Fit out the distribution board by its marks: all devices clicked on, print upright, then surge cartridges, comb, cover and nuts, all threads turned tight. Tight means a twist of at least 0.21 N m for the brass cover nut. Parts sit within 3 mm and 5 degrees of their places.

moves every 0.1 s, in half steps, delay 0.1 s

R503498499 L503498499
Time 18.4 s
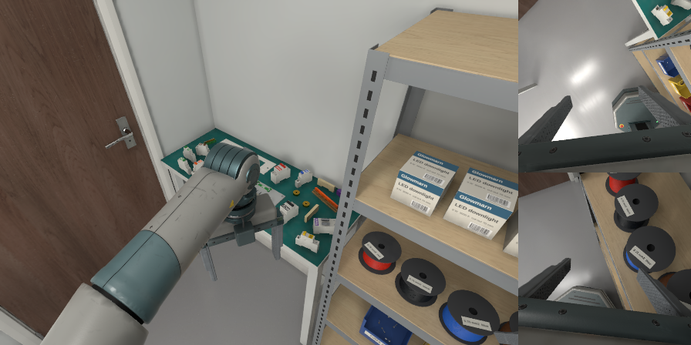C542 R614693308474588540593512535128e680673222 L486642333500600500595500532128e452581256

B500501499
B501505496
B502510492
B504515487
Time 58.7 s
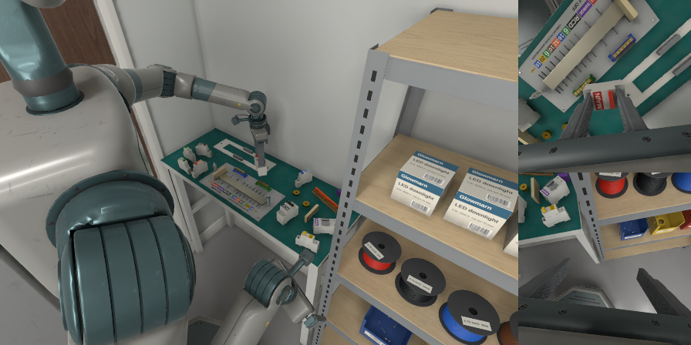C542 R521693340535588533551512415128e449673261 L491698491500600500471500596043e409605491

L423496499500382500500e435484503
L423496499500382500500e435480503
L423496499500382500500
L423498499499382502500
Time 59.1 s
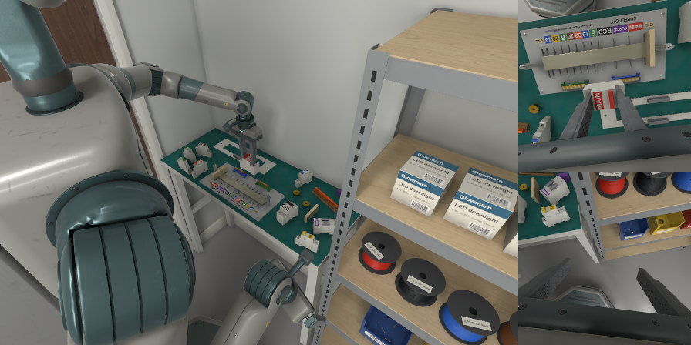C542 R521693340535588533551512415128e449673261 L479697491501600501420500560043e398603492

L425496500500382500500
L425496500500382500500
L423496499500382500500
L426496498500384500500
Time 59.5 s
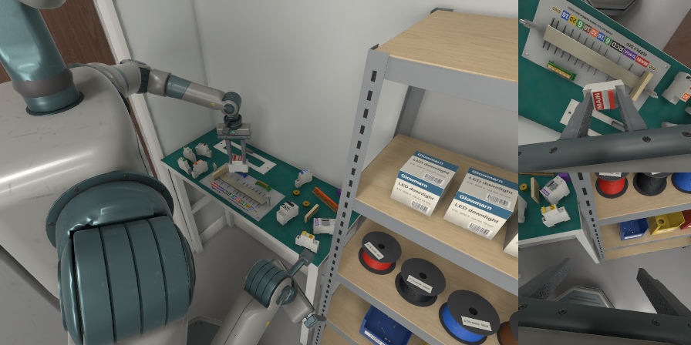C542 R521693340535588533551512415128e449673261 L467698491500600500400500500043e387600492

L430498499500388500500
L438510500500404500500
L451522499500422500500
L467532498499450502500
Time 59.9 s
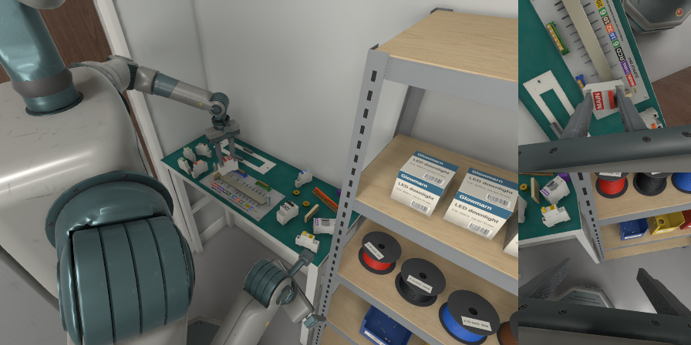C542 R521693340535588533551512415128e449673261 L455698492500600500421500438043e377596490

L482532497500472500500
L492522499500488500500
hold
hold
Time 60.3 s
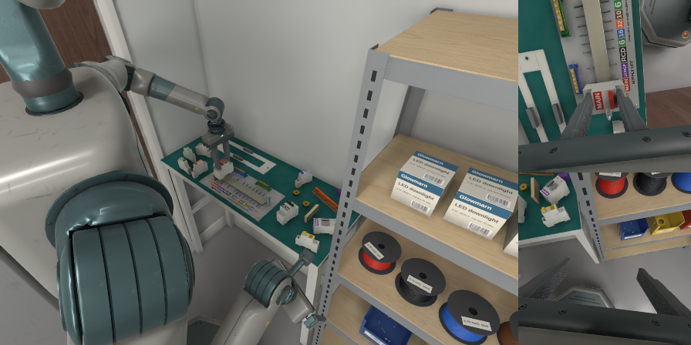C542 R521693340535588533551512415128e449673261 L452703492500600500433500426043e377597490

hold
hold
L496506500
L490516503
L490522503500498500500
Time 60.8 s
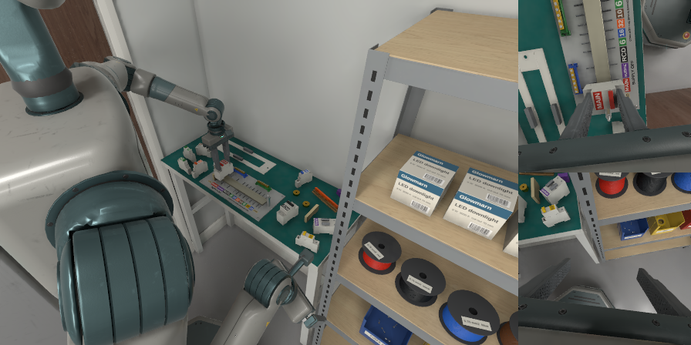C542 R521693340535588533551512415128e449673261 L452704492500600500433500426043e376598490

L493522502
L498518499
L499516497
L499518497e513508500
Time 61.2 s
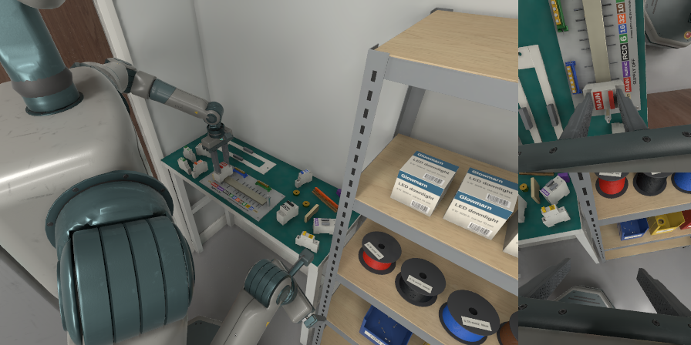C542 R521693340535588533551512415128e449673261 L451708493500600500434500425043e377599489

L499522497
L499522497
L499528497
hold
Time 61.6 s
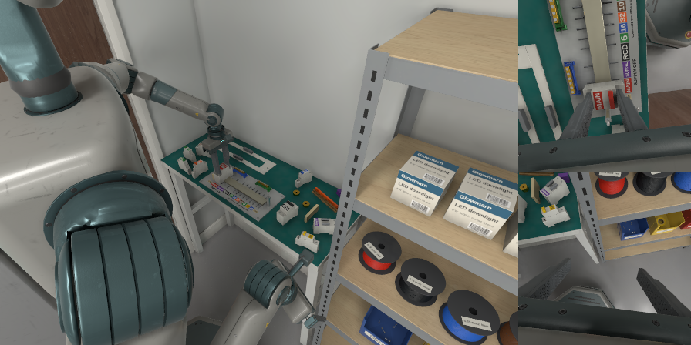C542 R521693340535588533551512415128e449673261 L451709493500600500434500425043e378599490

hold
L500516496
L500504496
L500500496
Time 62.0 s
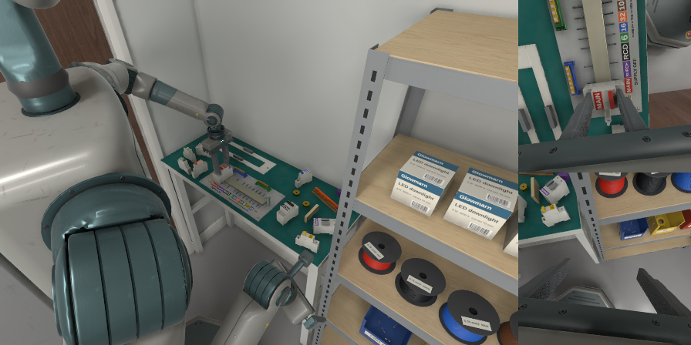C542 R521693340535588533551512415128e449673261 L451710493500600500434500425043e378599490

L500496496
hold
hold
hold
hold
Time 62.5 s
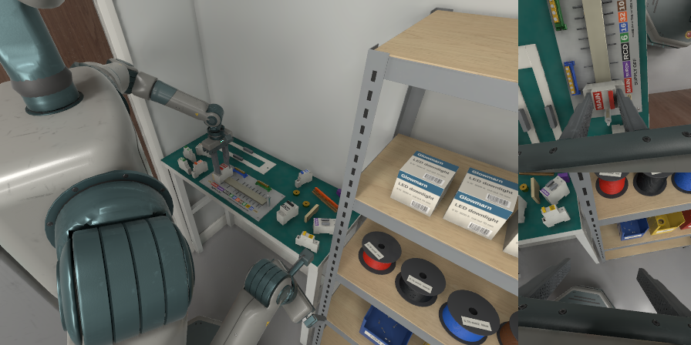C542 R521693340535588533551512415128e449673261 L451710493500600500434500425043e378599490

L500496496500500500510
L500496496500500500508
hold
hold
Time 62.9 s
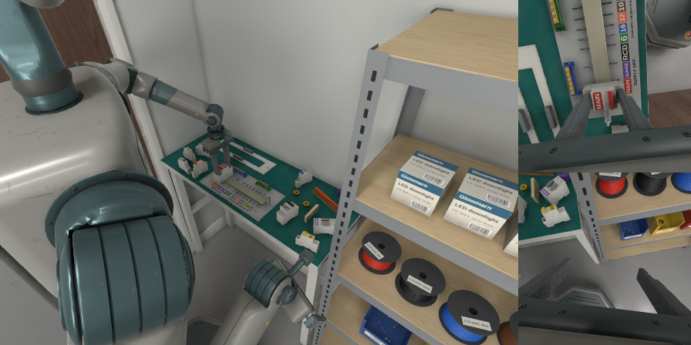C542 R521693340535588533551512415128e449673261 L451710492500600500434500425051e378599490

L500492500
L500478500
L509458493500504500500
L523434479500508500500
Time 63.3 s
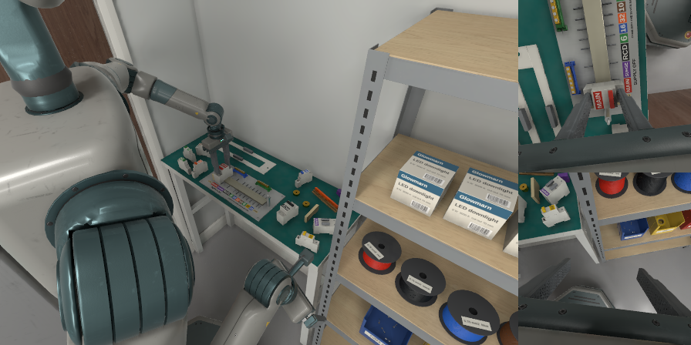C542 R521693340535588533551512415128e449673261 L451708493500600500434500425051e377599490

L548430458500514500500
L577440437500520500500
L603460419500528500500
L621480404500532500500
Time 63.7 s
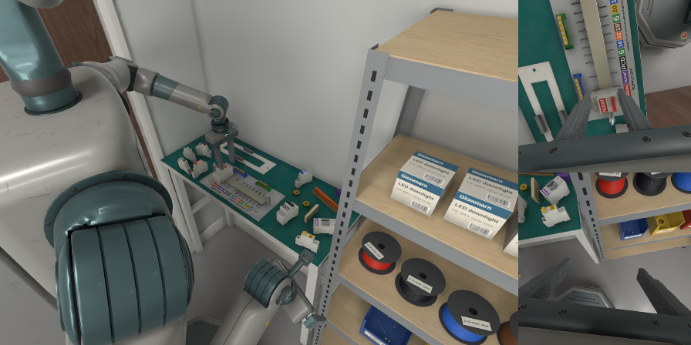C542 R521693340535588533551512415128e449673261 L461698485500600500427500432051e382599491

L629490399500536500540e619568495
L633496396500536500540e632568489
L633496396500536500540e639562483
L633496396500536500515e644560475
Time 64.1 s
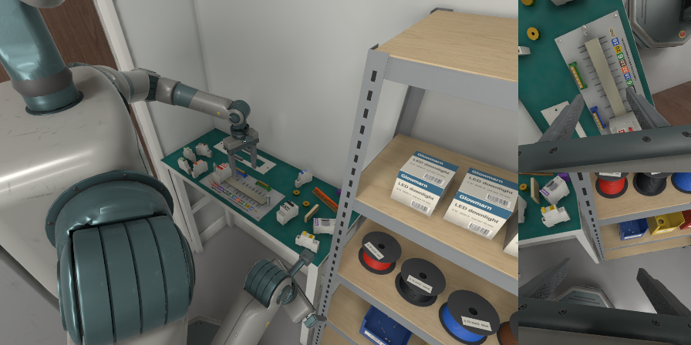C542 R521693340535588533551512415128e449673261 L479697471500600500416500445091e396608490

L633496394500536500500e647554467
L633498394501536498500e649548460
L633498394501536498500
L633498394501536498500
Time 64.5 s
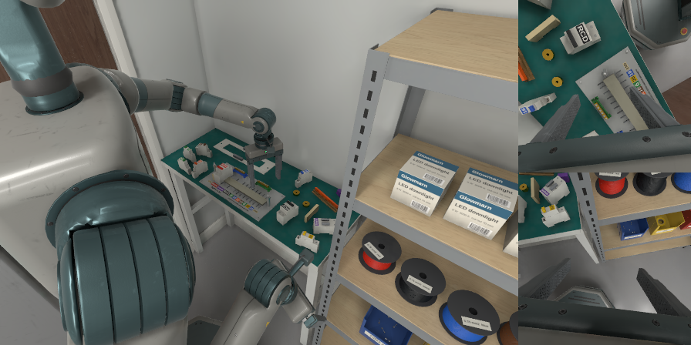C542 R521693340535588533551512415128e449673261 L500697455500600500407500463096e419617486

L633500394501536498500
L633504394503536499500
L633514394503536499500
L633526394500536500500
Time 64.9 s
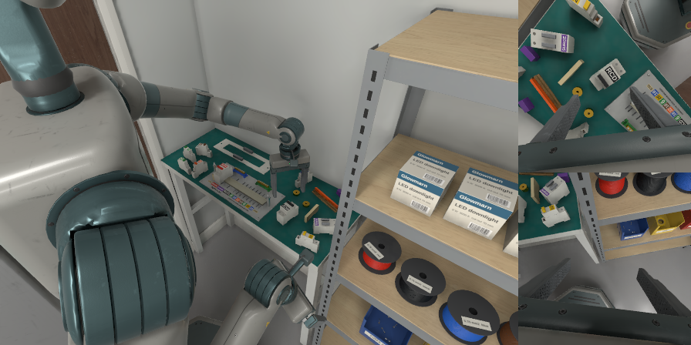C542 R521693340535588533551512415128e449673261 L524698437500600500401500484096e447623473

L629536399500536500500
L622542402501534498500
L603538417501530498500
L579528438501522498500
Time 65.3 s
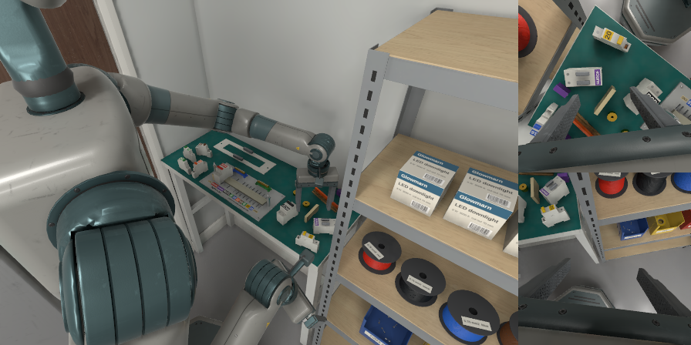C542 R521693340535588533551512415128e449673261 L541704424499600500400499501096e463625462

L549518461501514498500
L525510479
hold
hold
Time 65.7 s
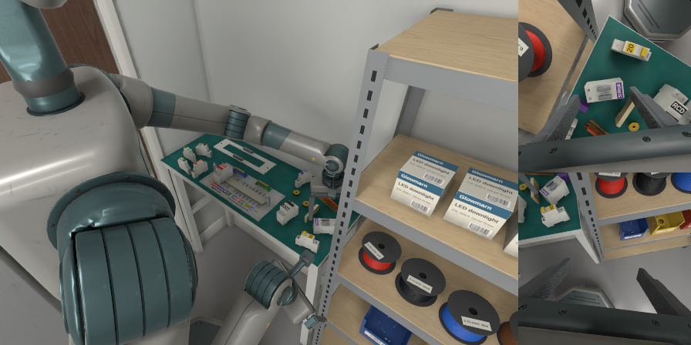C542 R521693340535588533551512415128e449673261 L550707417499600500400499509096e474626451

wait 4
L497498501
hold
hold
hold
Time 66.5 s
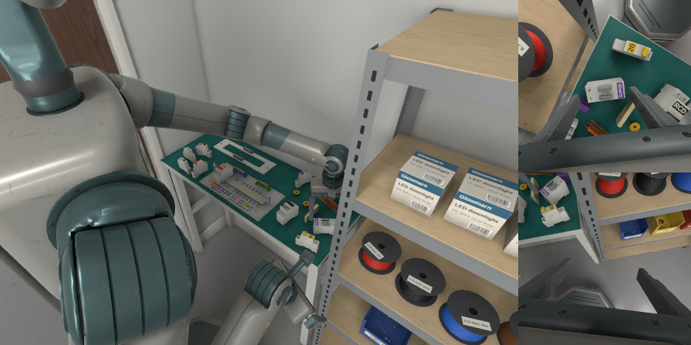C542 R521693340535588533551512415128e449673261 L550707417500600500400500509096e473626451

L494516498
L493532497
L493546495
L497548497
L499538497
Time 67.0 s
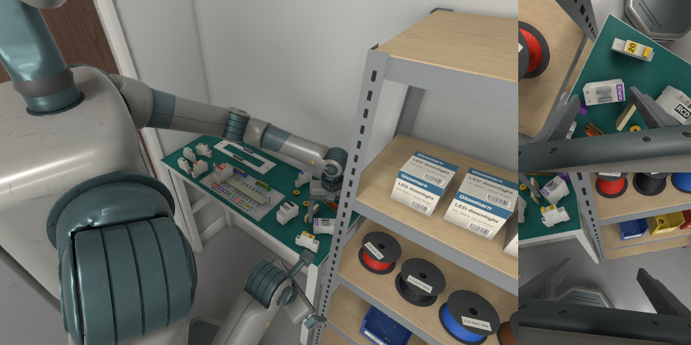C542 R521693340535588533551512415128e449673261 L549712417500600500400500509096e473628449

L498528499499500497500
L498516499
hold
hold
